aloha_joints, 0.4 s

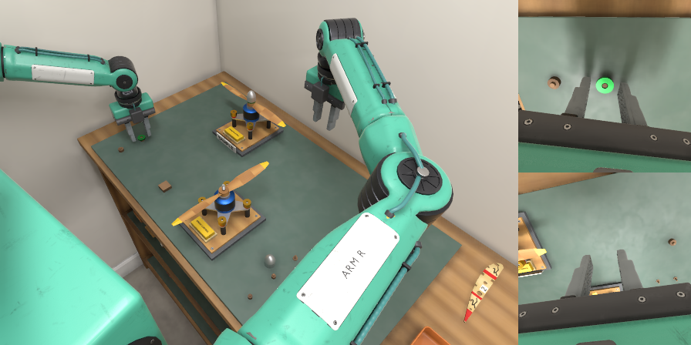R joints 90 7 -82 54 85 -97 57, 742 -28 216, 0 -1 -100, -19 -98 1, 33. L joints 90 70 -110 99 87 -70 -81, 542 466 37, -1 0 -100, 94 -35 0, 37. Torso joints 682. Base. Camera 109 -305 769, 54 40 -74, 61 -79 1
[1.564, 1.217, -1.912, 1.724, 1.512, -1.229, -1.410, 0.34, 1.571, 0.130, -1.425, 0.949, 1.480, -1.691, 1.000, 0.30, 0.682, 0.000, 0.000, 0.000]

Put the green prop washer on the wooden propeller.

[1.554, 1.213, -1.913, 1.717, 1.510, -1.218, -1.411, 0.34, 1.571, 0.130, -1.425, 0.949, 1.480, -1.691, 1.000, 0.30, 0.682, 0.000, 0.000, 0.000]
